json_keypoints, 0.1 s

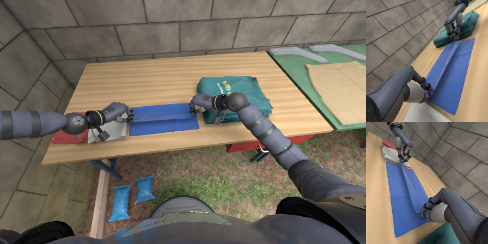R 538 -94 851, 20 24 -95, 61 73 31, 0, tips 16 42 125, 22 51 125, 6 47 125, -10 43 56, -22 42 51. L 523 201 850, 26 -23 -94, -72 60 -35, 0, tips 15 -40 125, 23 -47 125, 7 -53 127, -10 -43 56, -22 -42 51. Base. Head -5 55. Camera 122 -6 1370, 57 -5 -82, -9 -100 0
{"right": {"points": [513.9, -123.1, 964.7, 531.9, -101.5, 847.6, 544.0, -86.8, 853.8], "thumb": [16.4, 42.4, 125.5], "index": [21.6, 50.8, 125.4], "middle": [6.2, 47.2, 125.1], "ring": [-10.4, 42.7, 56.0], "little": [-21.9, 41.6, 51.2]}, "left": {"points": [490.9, 228.5, 962.8, 515.3, 207.3, 846.9, 529.7, 195.2, 853.8], "thumb": [14.6, -39.9, 125.1], "index": [22.5, -47.0, 124.6], "middle": [7.2, -52.6, 126.8], "ring": [-10.1, -42.8, 55.9], "little": [-21.8, -42.0, 51.1]}, "base": [0.0, 0.0, 0.000], "head": [-0.088, 0.960]}

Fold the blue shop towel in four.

{"right": {"points": [503.3, -122.7, 955.3, 518.7, -102.7, 837.5, 530.7, -87.8, 843.3], "thumb": [18.8, 78.2, 107.4], "index": [19.3, 34.1, 117.2], "middle": [3.5, 31.1, 115.4], "ring": [-10.6, 43.0, 55.8], "little": [-21.5, 41.6, 51.2]}, "left": {"points": [480.1, 225.8, 954.2, 502.0, 206.7, 837.4, 516.4, 194.3, 843.8], "thumb": [19.4, -75.5, 107.4], "index": [18.5, -32.6, 117.2], "middle": [4.5, -34.8, 116.4], "ring": [-10.0, -42.9, 55.7], "little": [-21.3, -41.6, 51.4]}, "head": [-0.085, 0.960]}
